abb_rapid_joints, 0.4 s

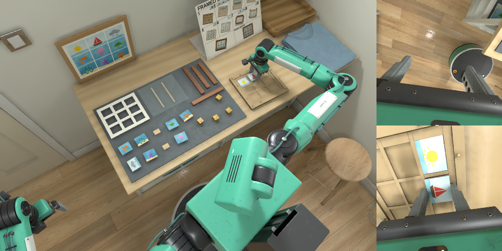R joints 81 93 -88 101 89 -83 -68, 437 -615 33, -1 0 -100, 97 -23 -1, 46. L joints 6 104 13 109 109 -102 22, 423 521 267, 0 0 -100, 0 -100 0, 110. Torso joints 549. Base. Camera 75 247 1188, 29 -30 -91, -67 -74 3
T_ROB_R: MoveAbsJ [81.0,92.6,-88.3,101.2,89.1,-83.4,-68.2], vmax, fine, tool0;
T_ROB_R: g_MoveTo 45.6;
T_ROB_L: MoveAbsJ [5.7,103.7,12.6,108.8,109.4,-102.5,21.8], vmax, fine, tool0;
T_ROB_L: g_MoveTo 110.0;
Set_torso [548.8];
Set_base [0.0,0.0,0.0];

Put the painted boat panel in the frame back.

T_ROB_R: MoveAbsJ [80.6,92.1,-88.4,99.9,91.0,-83.8,-69.8], vmax, fine, tool0;
T_ROB_R: g_MoveTo 43.6;
